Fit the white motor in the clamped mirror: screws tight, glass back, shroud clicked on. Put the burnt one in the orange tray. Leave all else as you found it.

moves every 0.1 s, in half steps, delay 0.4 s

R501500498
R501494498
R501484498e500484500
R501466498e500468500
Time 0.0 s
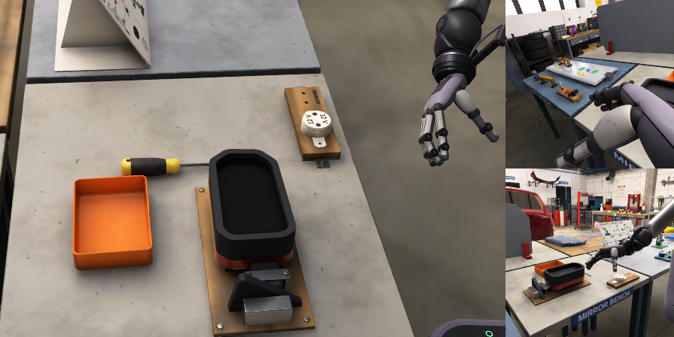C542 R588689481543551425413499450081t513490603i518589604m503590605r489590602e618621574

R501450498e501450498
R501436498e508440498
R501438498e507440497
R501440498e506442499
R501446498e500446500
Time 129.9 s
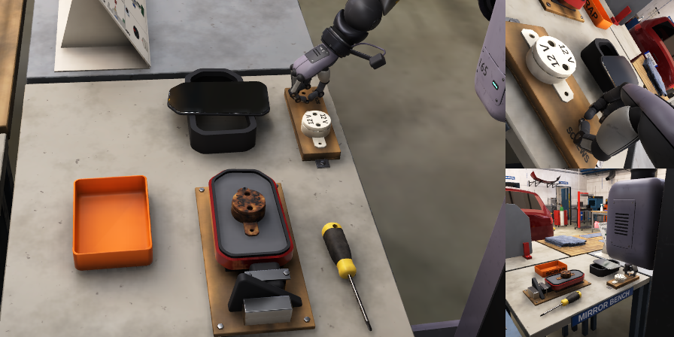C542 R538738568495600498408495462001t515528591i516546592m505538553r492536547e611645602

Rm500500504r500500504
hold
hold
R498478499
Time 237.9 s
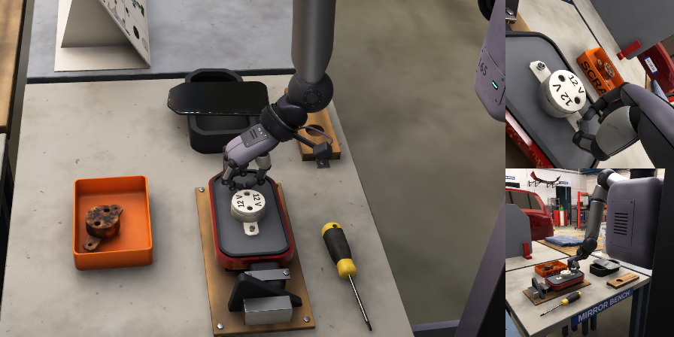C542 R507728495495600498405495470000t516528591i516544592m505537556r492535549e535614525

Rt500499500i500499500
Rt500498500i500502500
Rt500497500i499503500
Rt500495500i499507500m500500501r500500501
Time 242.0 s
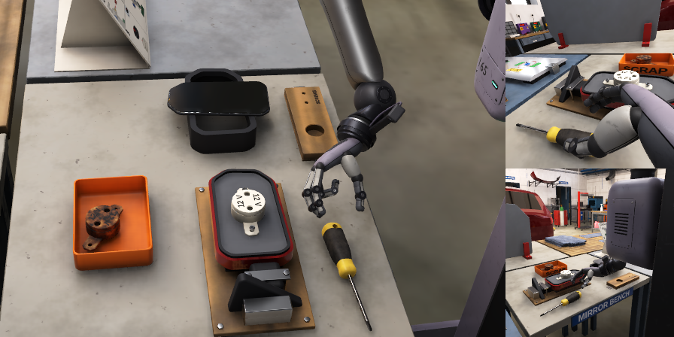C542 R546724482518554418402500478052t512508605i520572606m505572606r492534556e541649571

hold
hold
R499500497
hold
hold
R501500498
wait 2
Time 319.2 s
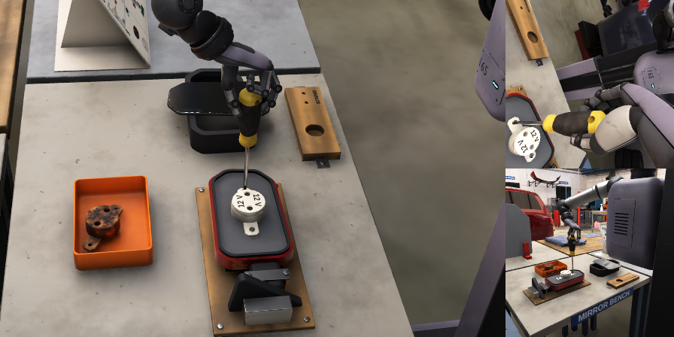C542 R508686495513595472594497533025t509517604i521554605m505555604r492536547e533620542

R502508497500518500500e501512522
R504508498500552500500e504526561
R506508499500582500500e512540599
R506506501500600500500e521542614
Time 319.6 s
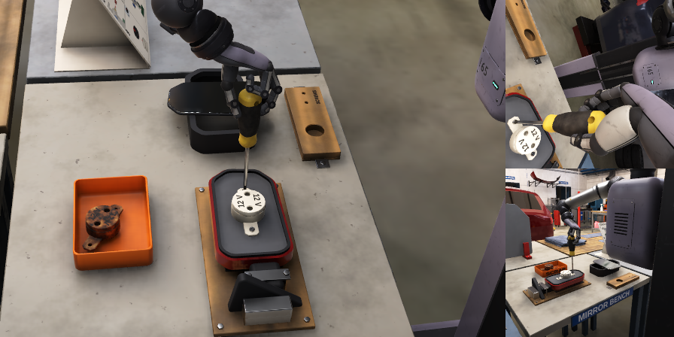C542 R508686494512595472595497531025t509517604i521554605m505555604r492536547e533620542

R504506500498588499500
R502506497498558499500
hold
Rt511530491
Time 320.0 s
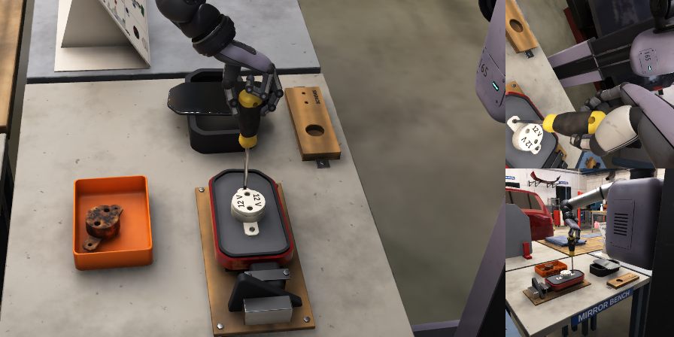C542 R509686494505595470599498510025t509517604i520554605m505555604r492536547e534623550

R499506497
hold
R501506498501506498500
R502506497501534498500
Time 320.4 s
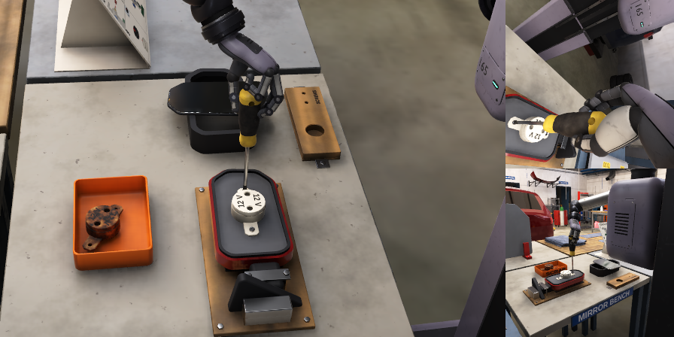C542 R509686494493595470596498472025t508517604i520554604m505555604r492536547e537626562

R503506495500560500500t512531490i498487496
R504506498500558500500
hold
hold
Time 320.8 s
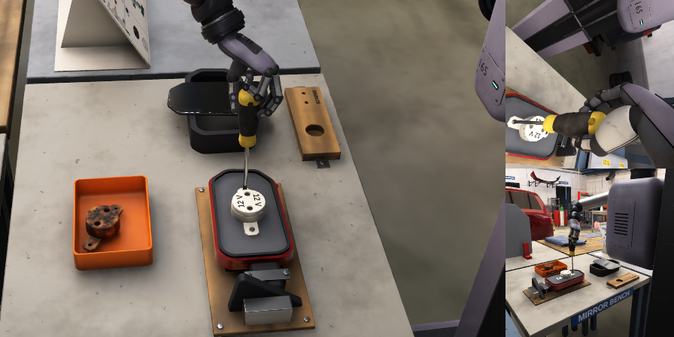C542 R509686494493595470596498471025t508517604i520553604m505555604r492536547e538626562

R498506496t514531490
hold
hold
R500506500500482500500
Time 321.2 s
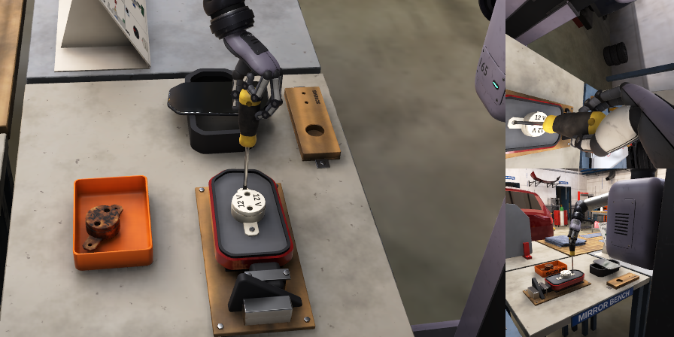C542 R509686494486595473585498447025t507517604i520553605m505555604r492536547e541625568

R498502499500462500500
R498484499500464500500
R498462499500470500500
R502450501500450500500
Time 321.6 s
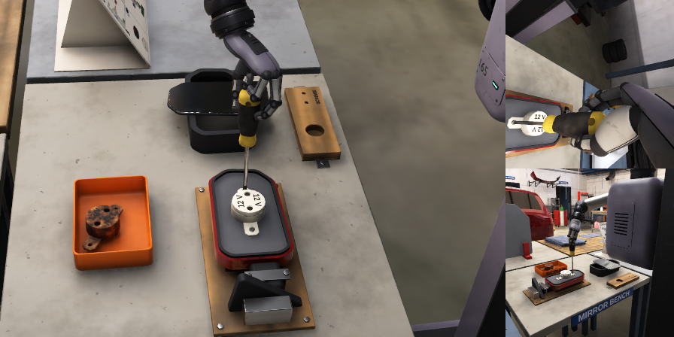C542 R509686494485595473584498446025t508517604i520553605m505555604r492536547e541625568

R505444503498412499500t507530490i497485494
R509454505500382500500t498530489i498485495m500490496
R505478503501368498500
R502486501501366498500t494530489i498485495m500492497
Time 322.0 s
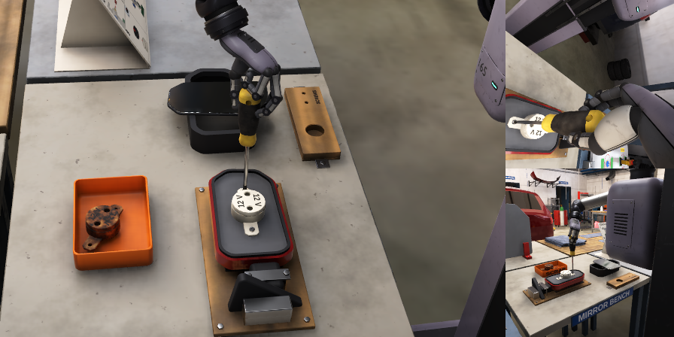C542 R508685494491595471592498462025t514517605i521555605m505555604r492536547e539625564

R503486502501364498500
R506486501502364501500t499529490m500488495e500464416
R507486500502364501500e514436420
R508486498502364501500t503528490e532410426
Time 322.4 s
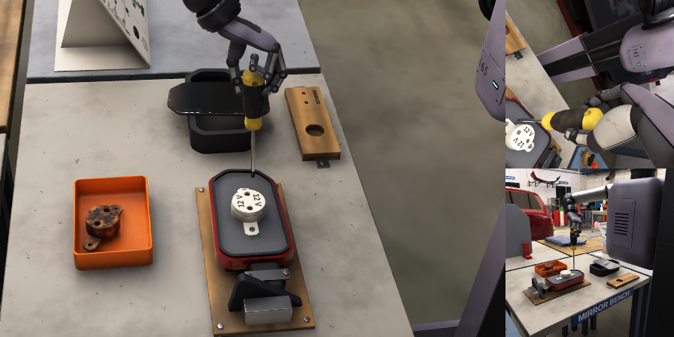C542 R510677495508595470598498518025t517518605i521556606m505554604r492536547e534623552

R508486498502364501500e549396432
R509486501502364501500e563392443
R510486504503372499500e561408469
R510488504503408499500e541440490
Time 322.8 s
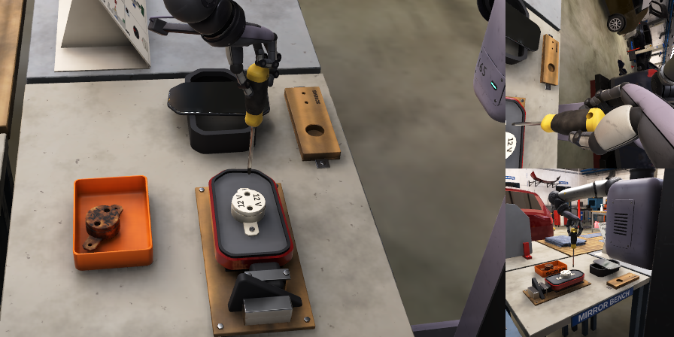C542 R510676496526595484556498583025t513519605i521556606m505556605r492536547e533619537

R506492501501450498500
hold
Rt504528490
hold
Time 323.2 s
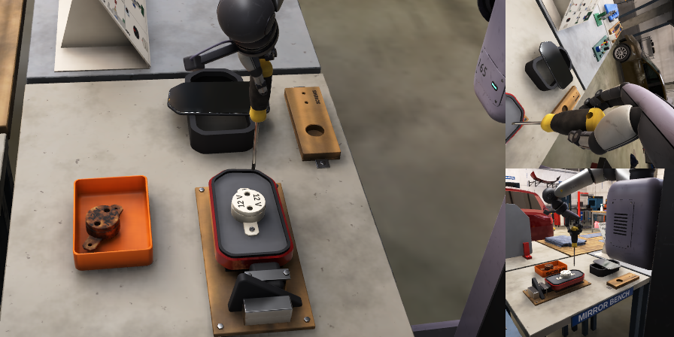C542 R512674497529595508482497598025t513518605i521556606m505556605r492536547e542602527

hold
hold
hold
R503498499
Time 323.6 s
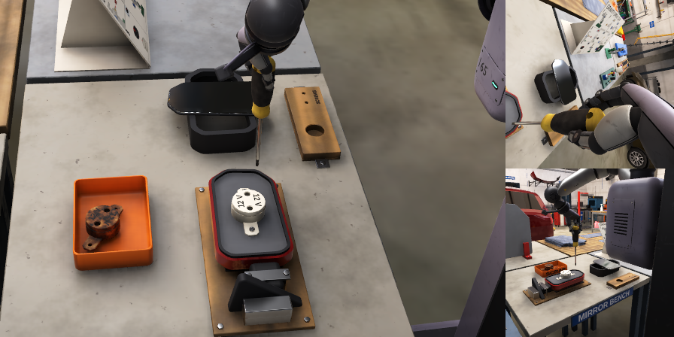C542 R512673497527595514461497592025t514518605i521556606m505556605r492536547e544599528

hold
hold
R503498499
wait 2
R539502470488480519500
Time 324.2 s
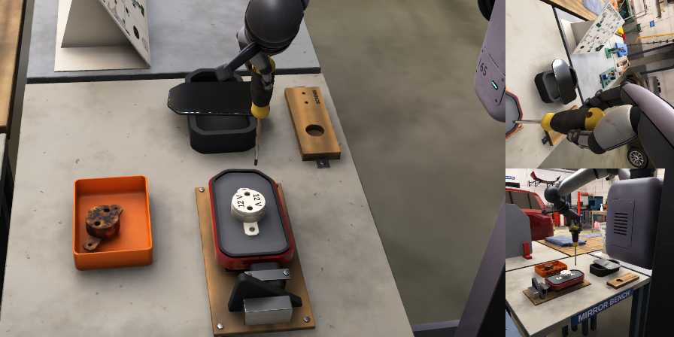C542 R512673497527595514461497592025t515518605i521556606m505555605r492536547e544599528

R576506441476460535500
R597512414466444547500
R594520405460440550500
R572530406456440548500
R555542411452440543500
R539550421448440539500
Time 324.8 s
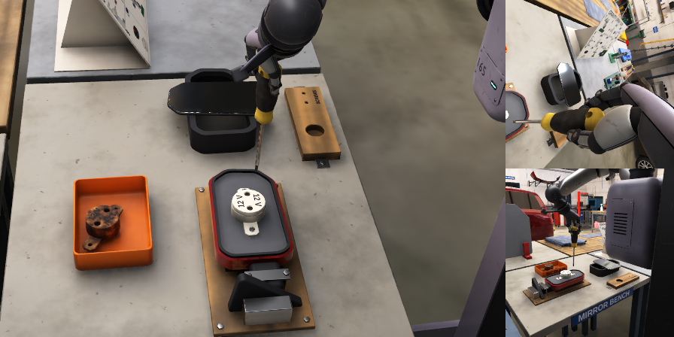C542 R516674493518598512453498588025t515518605i521556606m505555605r492536547e547595528

R530558432446440535500
R524568446442438530500e471532478
R520576460440438524500e439564488
R519590484442442518500e412596505
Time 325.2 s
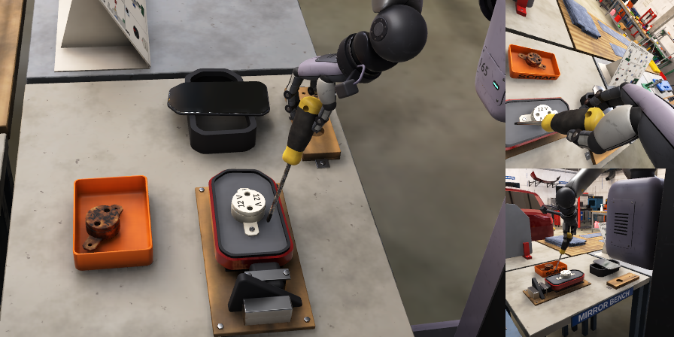C542 R528678477488599489426499567025t515518605i520556606m505555605r492536547e554589525

R520600505443446512500t503528490m499487494
R529612532445450506500
R538618556447454502500e416664533
R547626569449454499500e434672530
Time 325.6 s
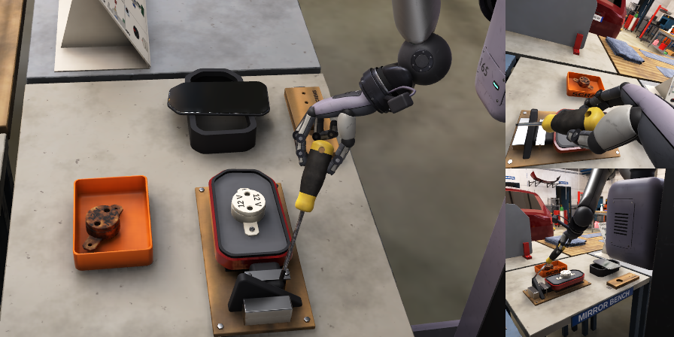C542 R532689466480586454407499537025t515518605i520556606m505555605r492536547e551593520

R549634565447452498500
R546630552452454498500t500529490m501489496
R534604533468466499500
R521572515484482499500
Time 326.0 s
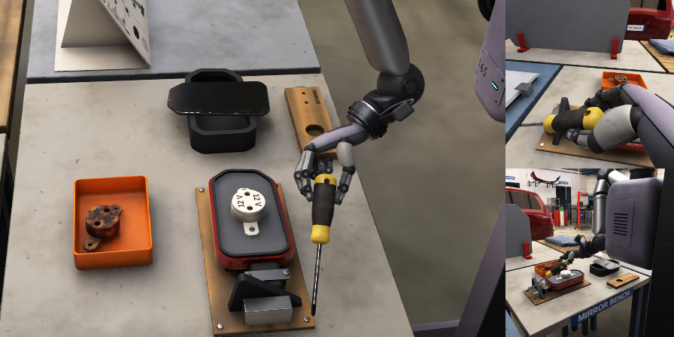C542 R536706468494566425400501509024t517518605i520556606m504554604r492536547e535615524

R510548504
R506542499
R501540498
R501536498t500519495i499490497m500492497
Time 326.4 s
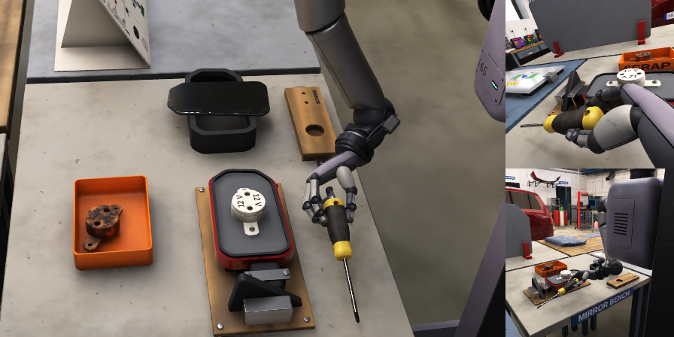C542 R544726477515544411401500484025t517518605i520556606m504554604r492536547e529644529

R501524498t500505499i500498499m500498499
Rt500499500i500501500m500501500
Rt500498500i499502500m500502500
Rt500497500i499503500m500503500
